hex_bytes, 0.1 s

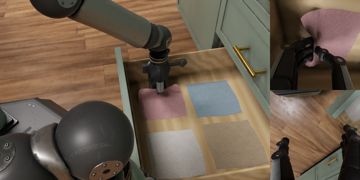R -55 450 133, 0 100 0, 60 0 80, 126, tips 0 -75 145, 23 74 147, 0 74 147, -23 74 147. L 37 696 628, 0 100 2, 10 2 -99, 0, tips 0 6 143, 23 -12 146, 0 -10 145, -23 -9 146. Camera 863, -5 74 67, 100 7 0

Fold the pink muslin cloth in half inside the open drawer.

80080080080080080000080080080080080080080080080080080080080085D7DA8097FE807FFF800800800800800800800800800800800800
